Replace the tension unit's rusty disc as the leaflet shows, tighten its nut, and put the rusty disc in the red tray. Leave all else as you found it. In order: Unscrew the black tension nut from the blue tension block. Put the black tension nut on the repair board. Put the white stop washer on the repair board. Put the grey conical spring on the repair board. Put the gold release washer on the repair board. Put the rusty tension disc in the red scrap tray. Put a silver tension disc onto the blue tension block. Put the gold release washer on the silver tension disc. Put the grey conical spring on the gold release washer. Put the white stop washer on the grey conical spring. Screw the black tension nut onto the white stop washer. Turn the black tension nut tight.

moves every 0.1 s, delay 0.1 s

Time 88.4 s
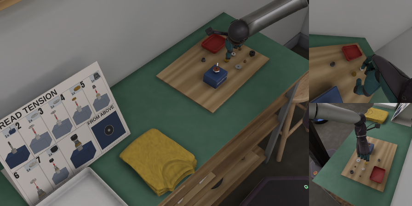C550 R575778553500600500517500599020t517523606i517571608m507543574r490540566l479539559e649681536

R471477446
R475489454e465501494
R482497465e474505496
R490501479
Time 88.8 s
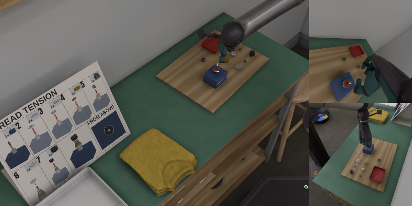C550 R566769537500600500517500599020t517523606i517571608m507543574r490540566l478539560e638677534

hold
R499500496
hold
hold
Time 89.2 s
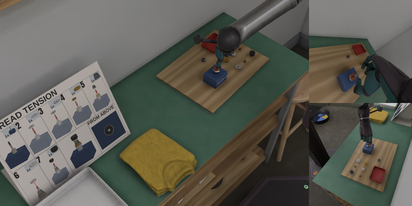C550 R563769532500600500517500599020t517523606i517571608m507543574r490540566l478539560e634678534

hold
R501501499
R501504499
R501509499
R501514500
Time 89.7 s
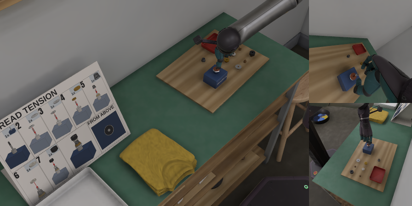C550 R563770531500600500517500599020t517523606i517571608m507543574r490540566l478539560e634678534

R501517500
R501518500
R500518499
R501518499
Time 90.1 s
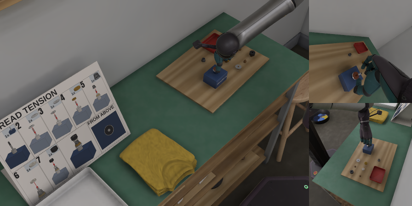C550 R563776532500600500517500599020t517523606i517571608m507543574r490540566l478539560e633681534

R501516499e497513501
R501512500
R501507500
hold
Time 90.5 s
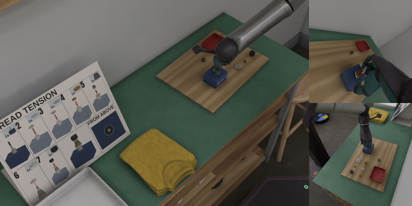C550 R563781532500600500517500599020t517523606i517571608m507543574r490540566l478539560e632685534

hold
hold
Rt500505500i500495500
hold
Ri500495500
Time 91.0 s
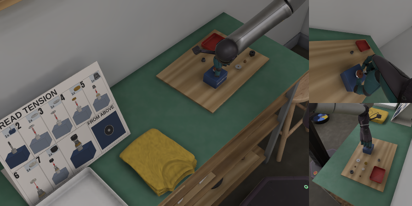C550 R563781532500600500517500599016t517525606i517568608m507543574r490540566l478539560e631686534

Ri501495500
Rt501501500i501495500
Rt501502500i501495500
Rt500500499i500499499
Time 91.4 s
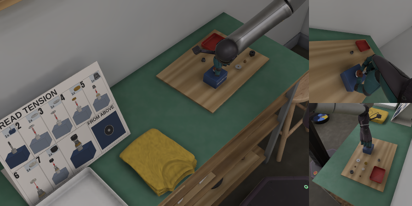C550 R563781532500600500517500599011t517528606i518563608m507543574r490540566l478539560e631686534

Rt500502499i500497498m500500498r500500498l501501498
Rm500500497r500500497
R501497499t500504499i500496499m500500497r500500497l501500497
R501493499i501495499m500500497r500500497l500500498
